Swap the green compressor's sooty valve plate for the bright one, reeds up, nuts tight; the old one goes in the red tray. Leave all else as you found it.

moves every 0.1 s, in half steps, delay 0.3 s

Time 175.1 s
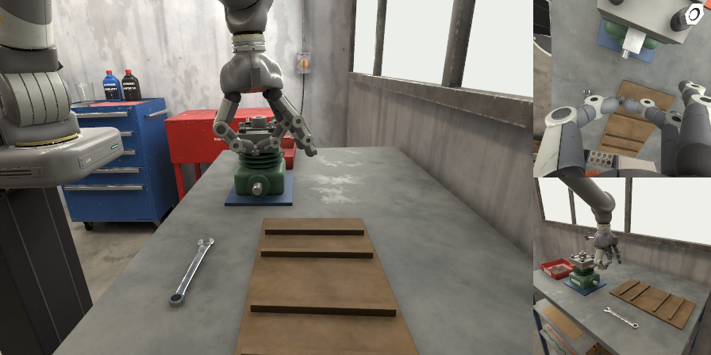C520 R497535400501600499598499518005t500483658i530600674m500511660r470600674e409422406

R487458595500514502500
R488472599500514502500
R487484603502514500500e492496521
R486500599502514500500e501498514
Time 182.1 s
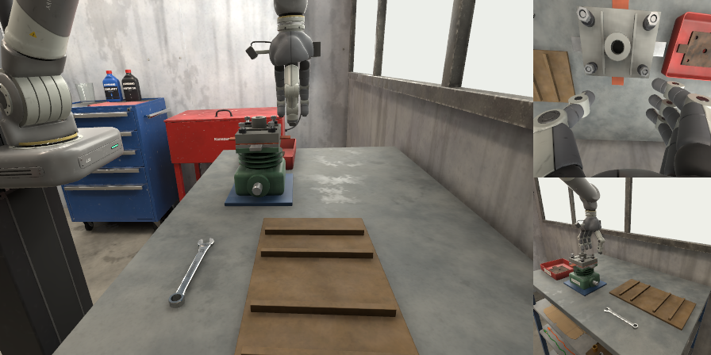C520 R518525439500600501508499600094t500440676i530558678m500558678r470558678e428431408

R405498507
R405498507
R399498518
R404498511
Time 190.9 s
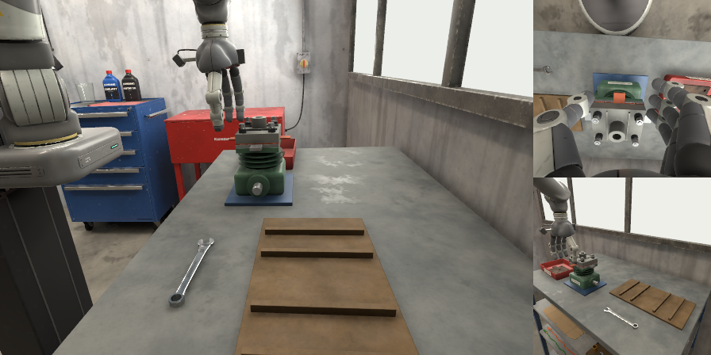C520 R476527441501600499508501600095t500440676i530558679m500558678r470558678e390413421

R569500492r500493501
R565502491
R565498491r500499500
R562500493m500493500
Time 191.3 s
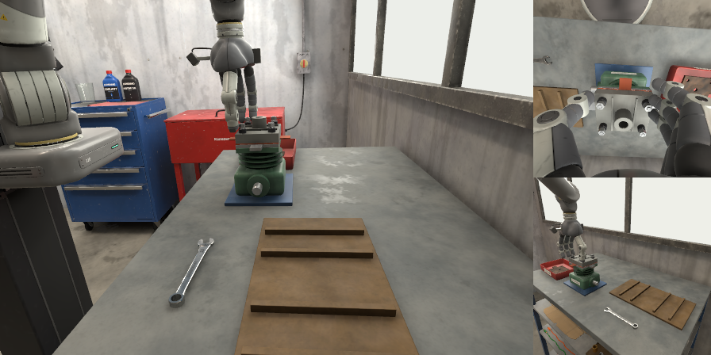C520 R485527438500600500508500600095t500440676i530558679m500558678r470562678e399416414

R565498489i500496500m500498500
R570498486i500494500r500496500
R564500493m500501500
R567500490i500499499m500495500
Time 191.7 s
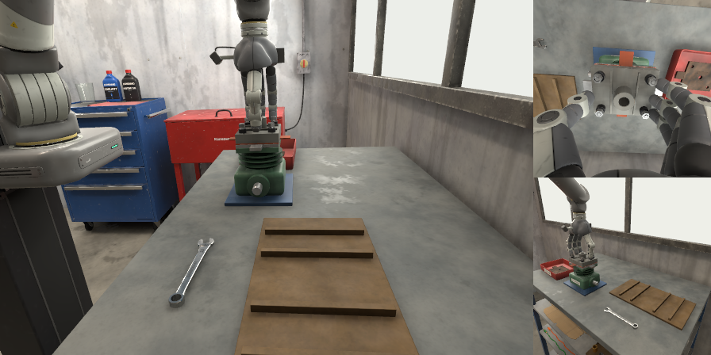C520 R500527437500600500507500600094t500440676i530561678m500557678r470562678e412422407

R558502492m500494500
R540498491i500497500m500498500
R513500496i500493501
Ri500495501
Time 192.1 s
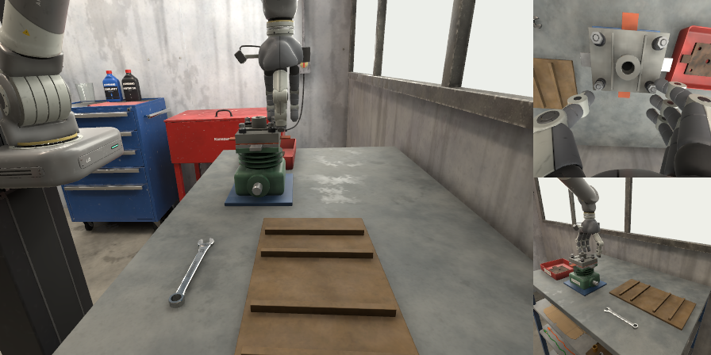C520 R514527436499600500507500600096t500440676i530564677m500559678r470558678e423429405

Rm500501500
R502500502
R505498515i500497500e508506499
R501498527i500498500
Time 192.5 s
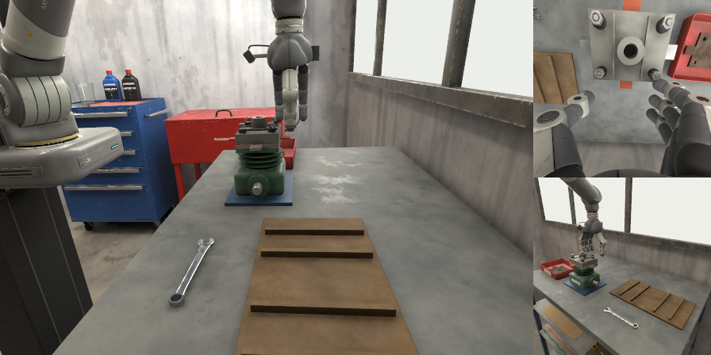C520 R517527435500600500509500600094t500440676i530558678m500558678r470558678e427431405

R467500525i500501500
R426500515i500502500
R405496507
R403498507
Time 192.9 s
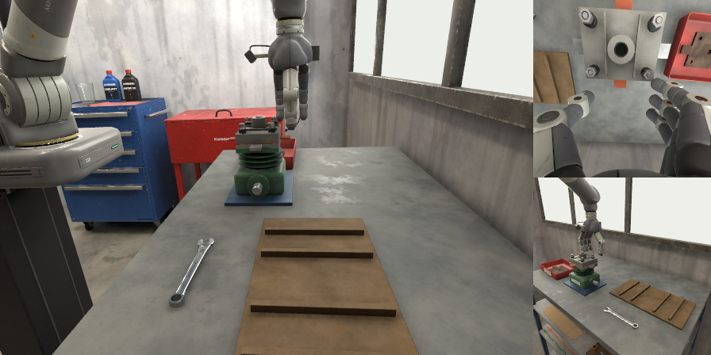C520 R517527439500600500508500600095t500440676i530556678m500558678r470558678e428432406

R399500518
R406498512
R409500506t500501500
R402500513
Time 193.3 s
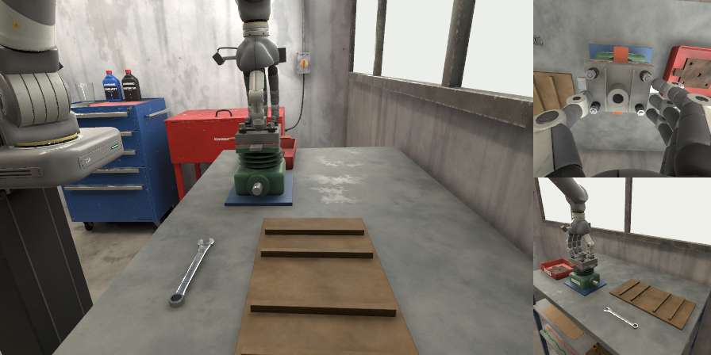C520 R497527441501600500508500600096t500439676i530557678m500558678r470558678e412422408

R440496495t500504500
R485500473
R525502472e525510464
R551500487
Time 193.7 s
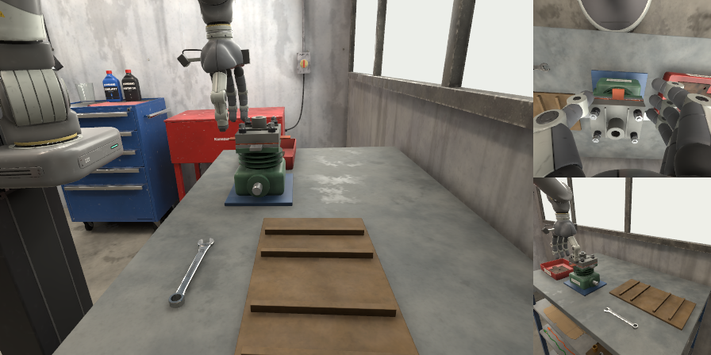C520 R477527442501600500508500600096t500439676i530558678m500558678r470558678e393414419

R564498495r500499500
R569500490
R563500491r500496500
R563498491m500494501r500499500
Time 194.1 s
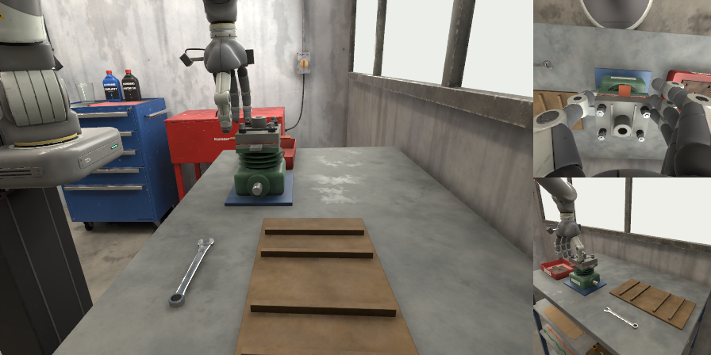C520 R483527439500600500507500600095t500440676i530558678m500558678r470563678e395415415

R562500493m500493501
R567500492m500498500
R567500488i500494500
R563500491t500499500r500496500
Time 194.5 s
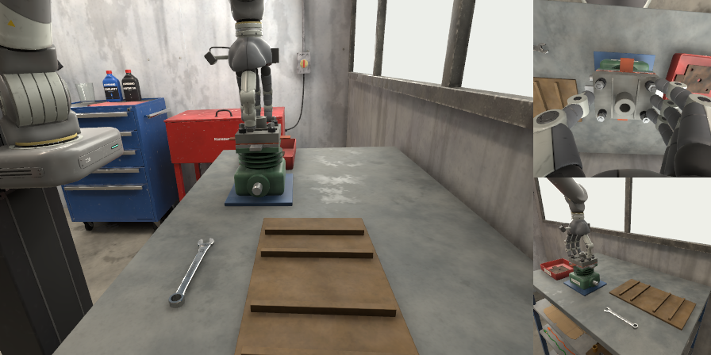C520 R496527438499600500507500600096t500440676i530563678m500559678r470559678e409421408

R567498490i500499500r500499500
R560500495m500494500
R545498508m500498500
R516500523i500493500
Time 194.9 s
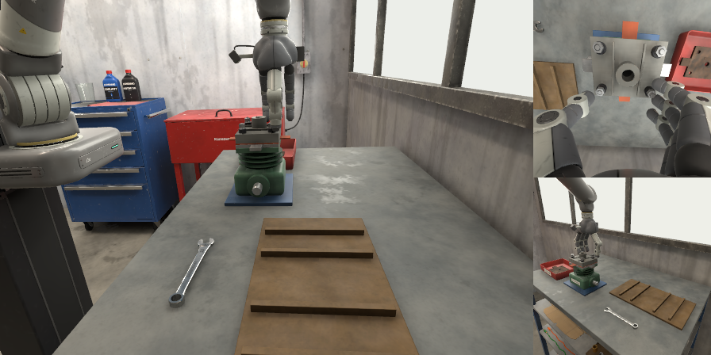C520 R510527436499600500508500600097t500440676i530559678m500561678r470558678e420428405

R465498526i500498500
R424498517e441460500
R407496508
R405498507
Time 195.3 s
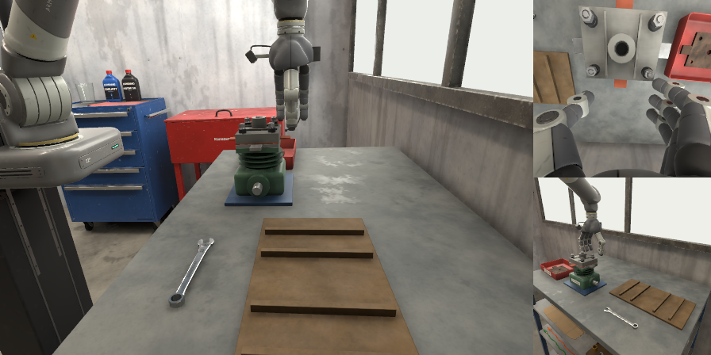C520 R517527439500600500508500600095t500440676i530558678m500558678r470558678e428432406

R399498518t500506500
R404498511
R408500506t500502500
R403502511t500506501
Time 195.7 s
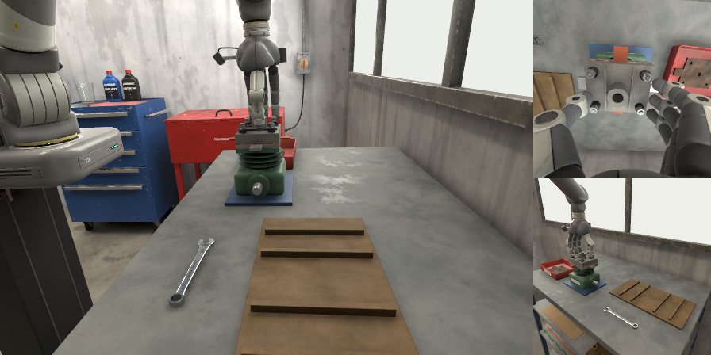C520 R497527441501600500508500600097t500438675i530558678m500558678r470558678e413423408

R440498495
R483502472
R525502472
R551500489
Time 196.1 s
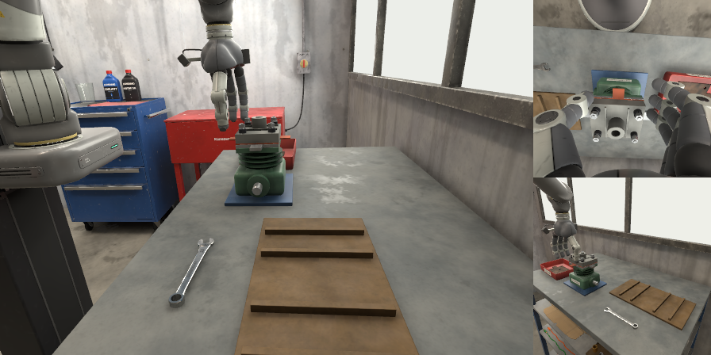C520 R477527442501600499508500600095t500439675i530558678m500558678r470558678e393414419

R564498495
R567500490r500494501
R563500491e560528460
R565498491m500494501
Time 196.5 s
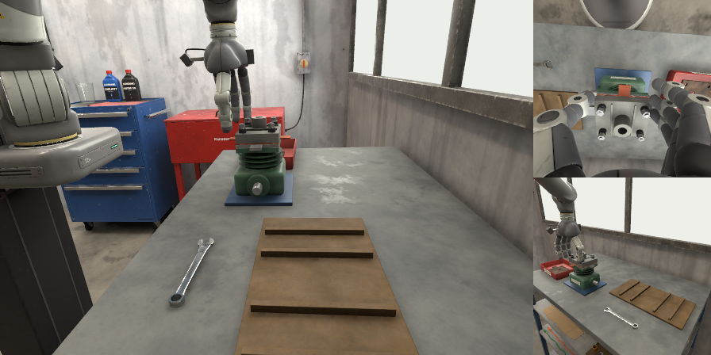C520 R483527439500600500507500600094t500440676i530558678m500558678r470563677e395415416

R565500491m500494501
R569498490m500498500
R567500488i500493501
R562500493i500498500m500501500
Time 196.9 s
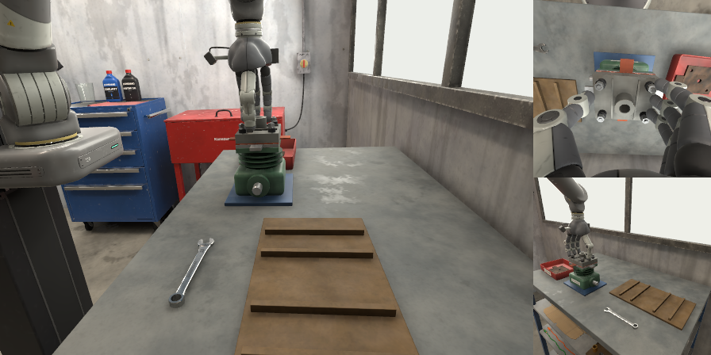C520 R496527438499600501507500600095t500440676i530564678m500559678r470559678e409421407

R567498490m500495501
R558500492m500494501
R538500493m500498500
Ri500493501
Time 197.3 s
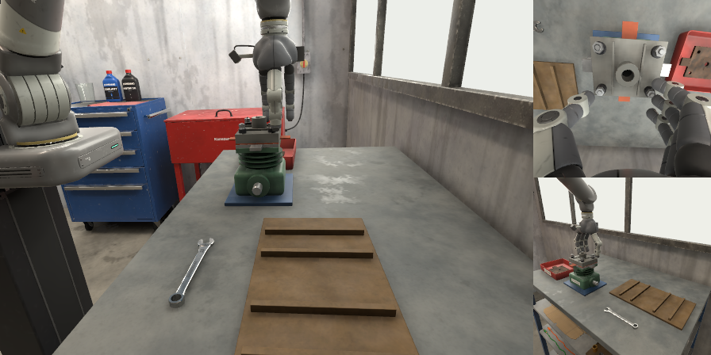C520 R509527436500600500508500600099t500440676i530557678m500563678r470558678e421428404

Ri500495501
hold
R500496500
R500482500i500497500
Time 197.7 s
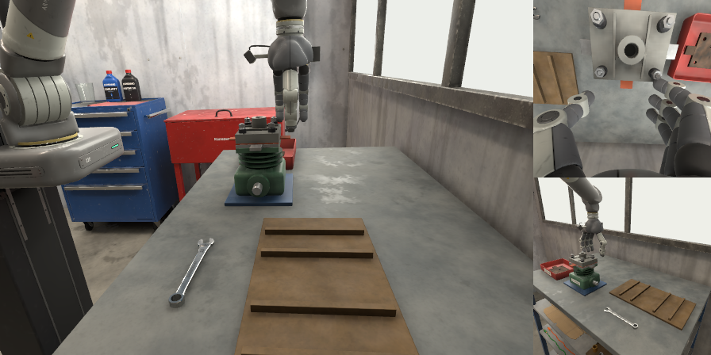C520 R517527435500600500508500600094t500440676i530559678m500558678r470558678e427432404

R496468499500504500500
R481466503500536500500
R467476502500572500500i500501500
R459486503500590500500i500502500e457466537
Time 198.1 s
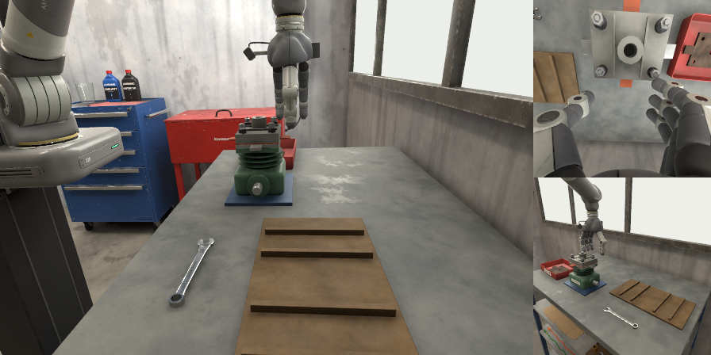C520 R517524435500600500509500600095t500440676i530556678m500558678r470558678e426431405

R457492502500594500500e456466539
R457494504500596500500
R457498502500598500500
R457500502502598500500
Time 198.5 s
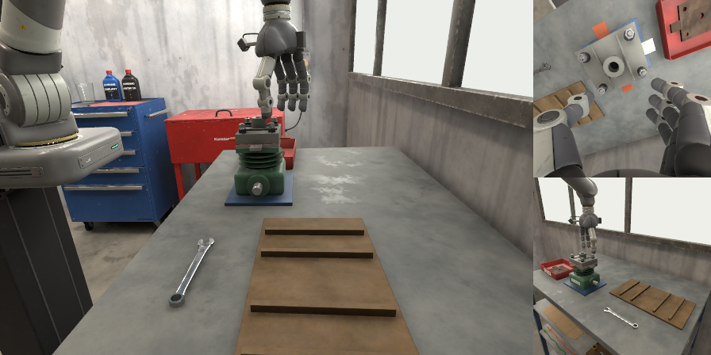C520 R510520436500600500560500580095t500440676i530557678m500558678r470558678e419425410

R455500504502600502500
R455500504500602502500
R455500502500602500500
R455500504500600500500
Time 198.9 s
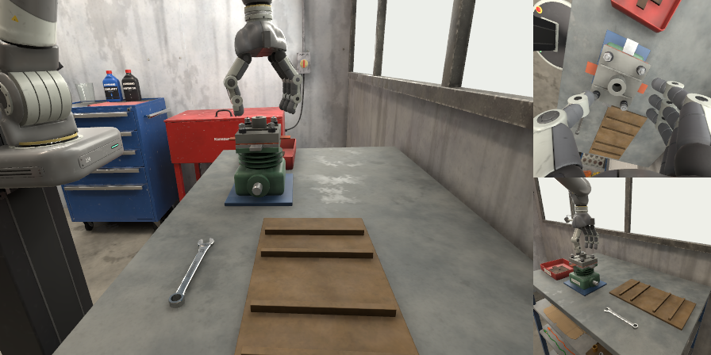C520 R500520436501600500599499516095t500440676i530557678m500558678r470558678e409419417

R457500504500598500500
R459500503500596500500
R457500502502596502500
R457502502502596502500
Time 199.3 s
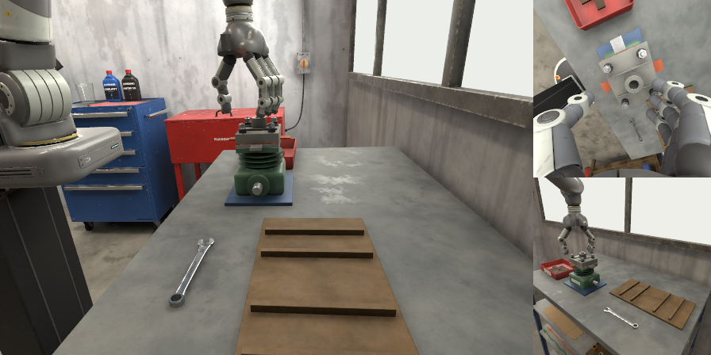C520 R490520437500600500581500441095t500440676i530557678m500558678r470558678e400415423

R461508503500588500500
R467516502500576500500
R479522502500544502500
R494524499500514502500
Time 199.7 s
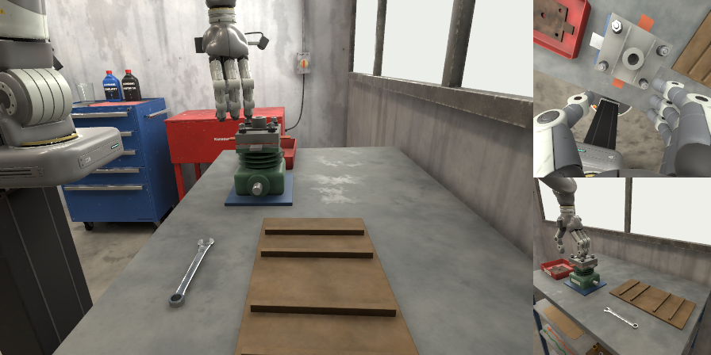C520 R480520438500600500520500402095t500440676i530557678m500558678r470558678e391412428

R500516500
hold
hold
hold
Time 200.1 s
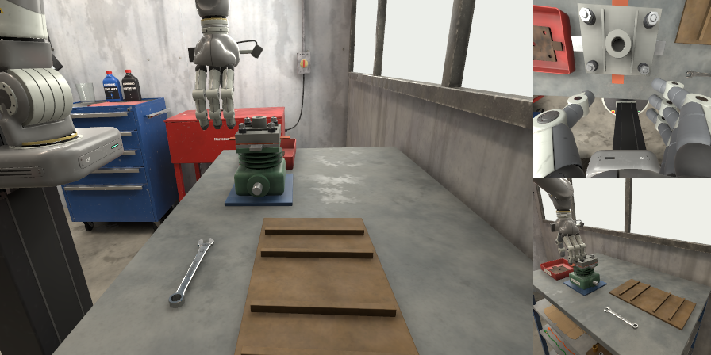C520 R477525438499600500491500400095t500440676i530557678m500558678r470558678e388412429

R502508498
R509514497
R540510495
R576502493e566518471
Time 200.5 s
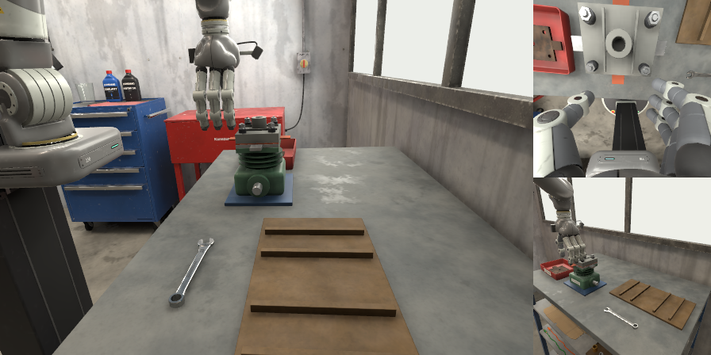C520 R477525438500600500492500400095t500440676i530557678m500558678r470558678e389412429

R593502492e579524467
R593500490500500498500e578528473
R598502485e577532477
R593502490e576536483
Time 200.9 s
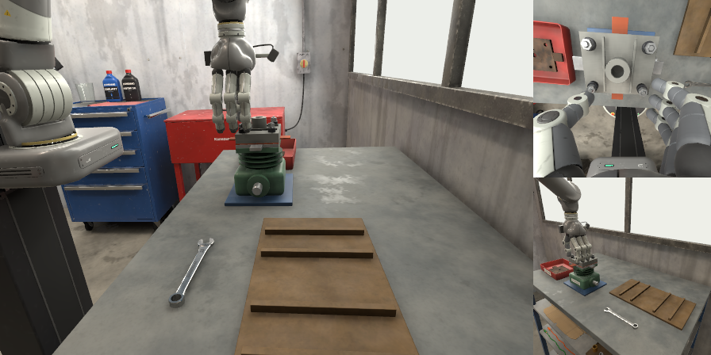C520 R487527438498600501493501400098t500437676i530557678m500558678r470558678e398414425

R592498494t500501500e574540487
R596500487e569542490
R558504506
R515498527
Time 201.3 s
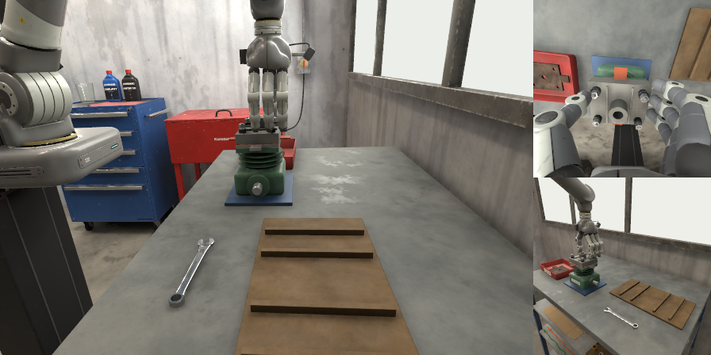C520 R508526436499600501493501400099t500435676i530557678m500558678r470558678e416422420

R475494526
R451498512
R436500505
R429498512
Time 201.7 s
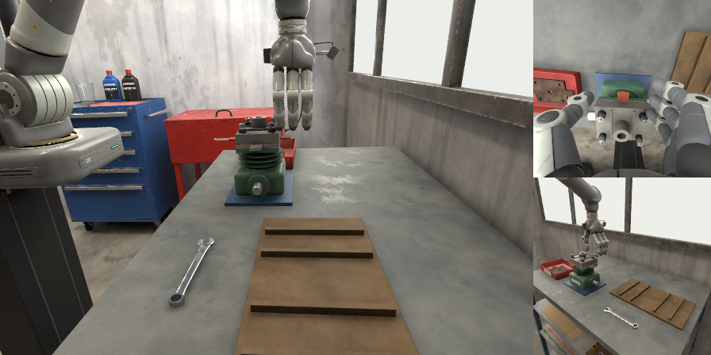C520 R518527439499600500492500400095t500439676i530557678m500558678r470558678e426428420

R435498511
R435502509
R436498507m500494501
R431500510m500498500
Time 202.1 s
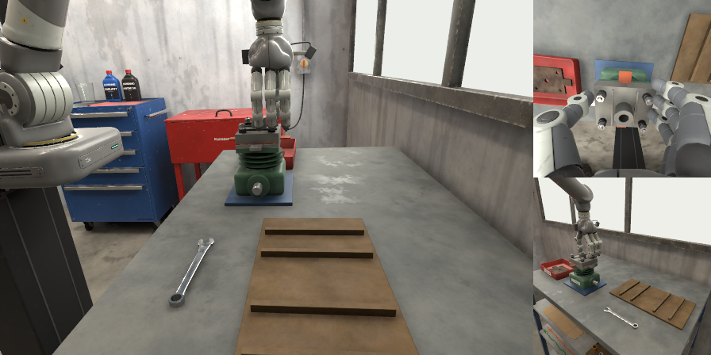C520 R505527439501600500493500400102t500439676i530557678m500564678r470558678e416422422

R433498512i500494500
R438500507i500498500
R433502508
R440498503m500494501
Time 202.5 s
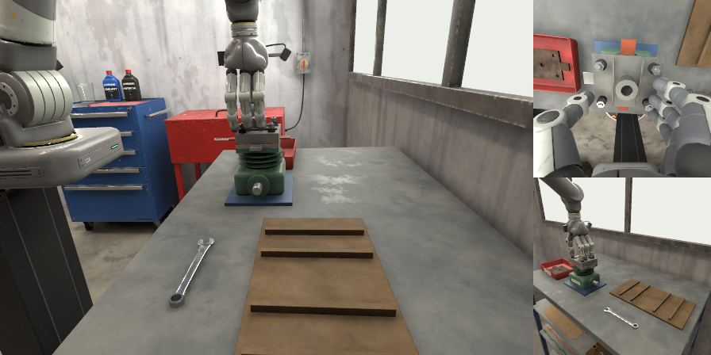C520 R492527441501600500493500400097t500440676i530559678m500560678r470559678e404416424

R453500491m500499500
R484498477i500493500
R533500475i500498500
R576502483
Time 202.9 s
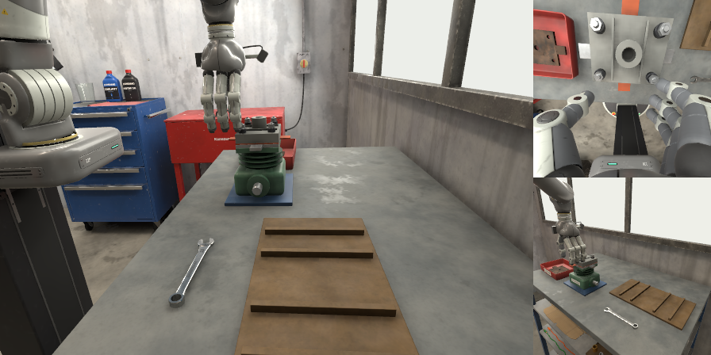C520 R478527441501600500492500400095t500440676i530561678m500557678r470558678e392413428

R593502490
R593502492e583528470
R598504485e583534470
R596502489
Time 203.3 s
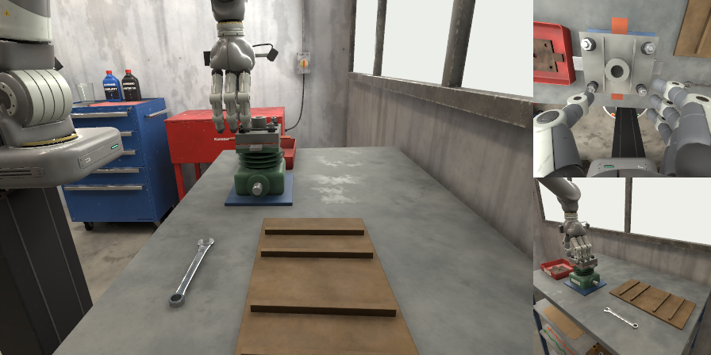C520 R487527438499600501493501400099t500436675i530558678m500558678r470558678e397414426

R592498494
R594500488
R558504506
R515498527
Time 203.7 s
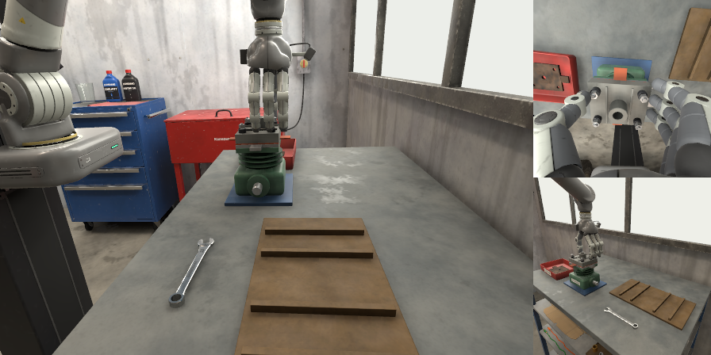C520 R505527436499600501493501400101t500434675i530558678m500558678r470558678e416422420

R475494528
R451498512
R438500505
R431498510
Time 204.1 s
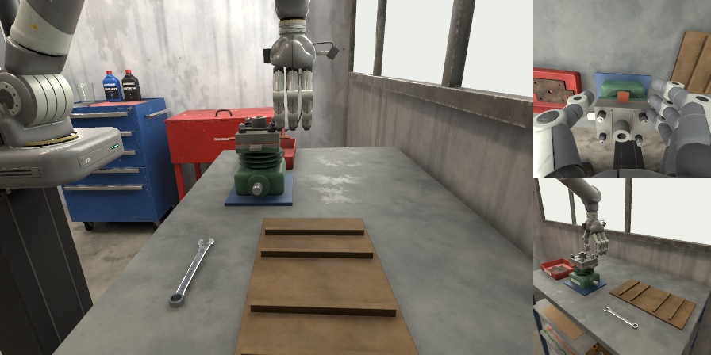C520 R518527439499600500492500400095t500439676i530558678m500558678r470558678e426428420

R435498509r500496500
R433500508r500499500
R436498507m500493501
R433500510m500498500
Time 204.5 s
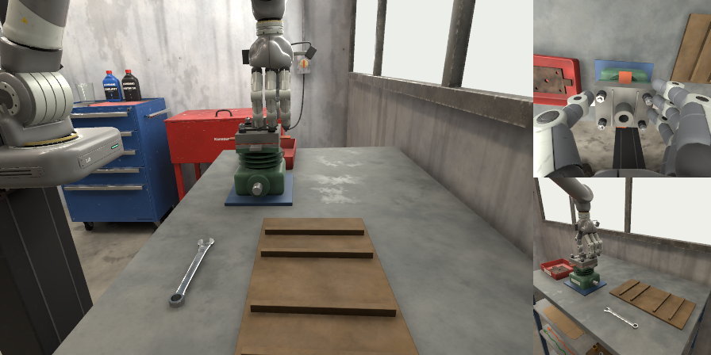C520 R505527439501600500493500400102t500439676i530558678m500565677r470558678e416422422

R435500513i500494500
R438500507i500498500r500497500
R433500508r500499500
R440498507m500494501
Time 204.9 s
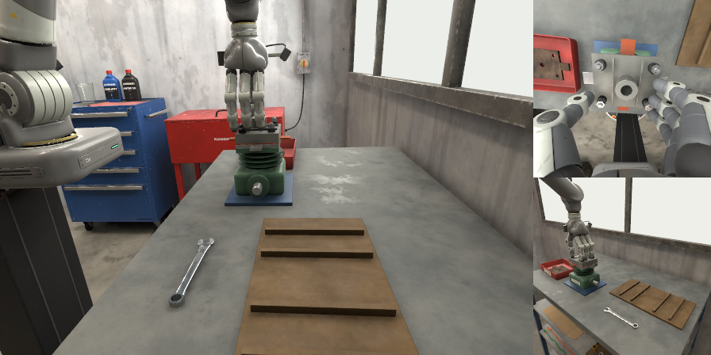C520 R492527441501600500493500400097t500440676i530559678m500560678r470559678e404416425

R462502507m500499500
R487500504i500493500
Ri500496500
hold
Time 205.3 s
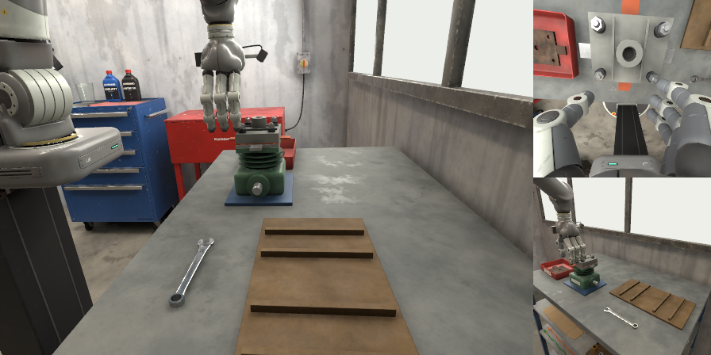C520 R478527442501600500492500400095t500440676i530561678m500558678r470558678e392413428

Ri500498501
hold
R499500492
R494500477
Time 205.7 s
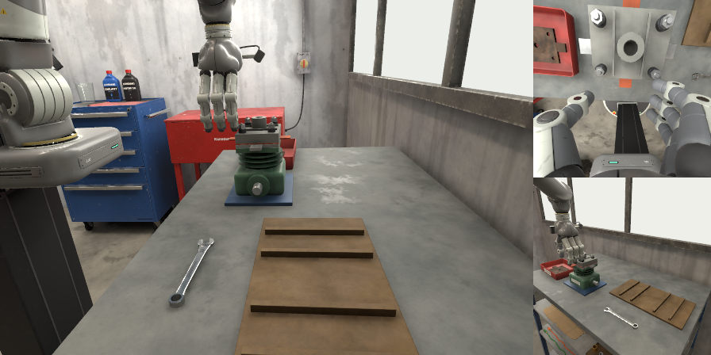C520 R478527442500600500492500400095t500440676i530557678m500558678r470558678e391413429

R513500472
R554500481i500501500
R587500491i500502500
R595502493e585528469
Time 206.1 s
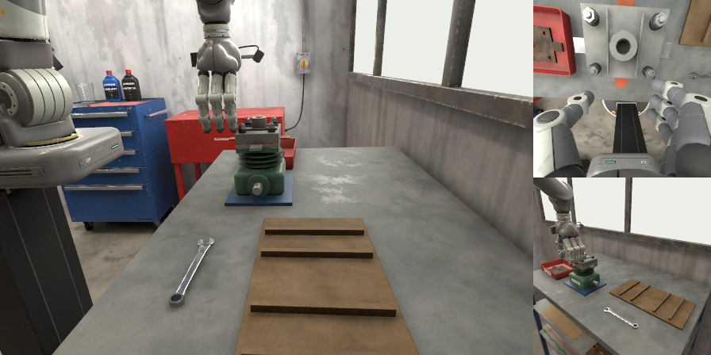C520 R478527439500600500492500400095t500439676i530556679m500558678r470558678e390412428

R598500485e583532470
R594504486e579536478
R591500494e576538485
R597498491e573542489
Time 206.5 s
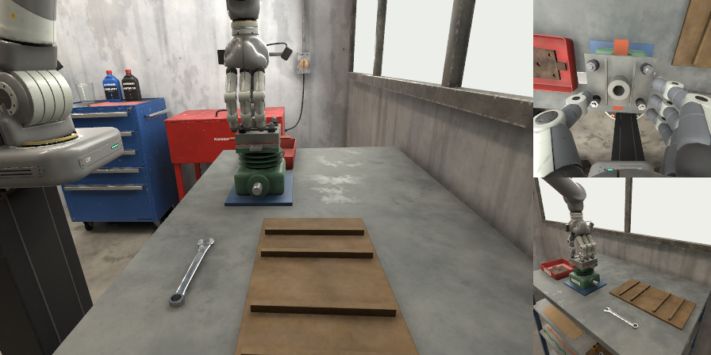C520 R496527437499600500493500400097t500438676i530558679m500558678r470558678e404417423

R578504494t500506501e562536495
R539502519t500502501e531518506
R494496531t500501500e498496510
R460496519498500498500e466478508
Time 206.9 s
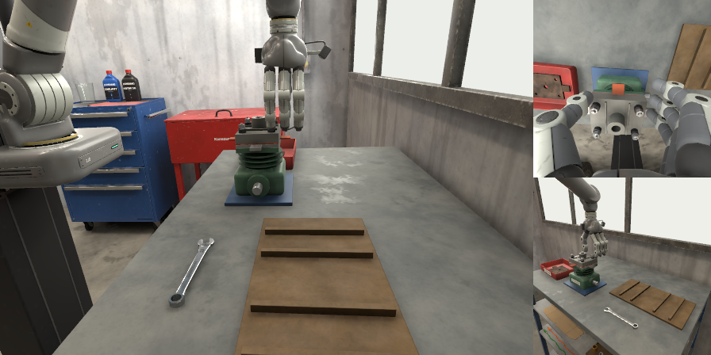C520 R514527435499600500493500400097t500438676i530558679m500558678r470558678e422425419

R442498504
R431500508
R433498512r500494500
R435500509m500498501r500498500
